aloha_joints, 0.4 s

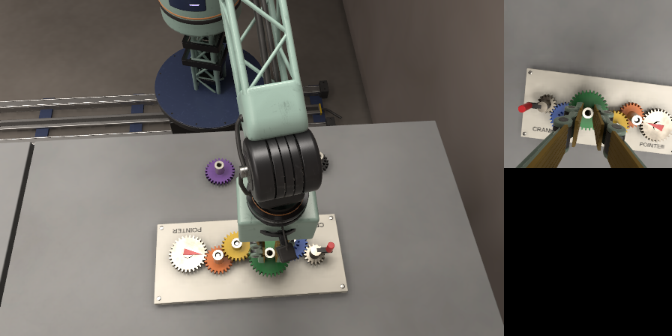R joints -25 58 64 0 58 10, 935 418 82, 0 0 -100, 26 -97 0, 21. Torso joints 151. Base. Camera 1215 437 900, -48 -10 -87, -21 98 1
[-0.433, 1.015, 1.121, -0.001, 1.006, 0.171, 0.12, 0.151, 0.000, 0.000, 0.000]

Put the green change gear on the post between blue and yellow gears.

[-0.433, 1.028, 1.128, 0.000, 0.984, 0.171, 0.00, 0.151, 0.000, 0.000, 0.000]
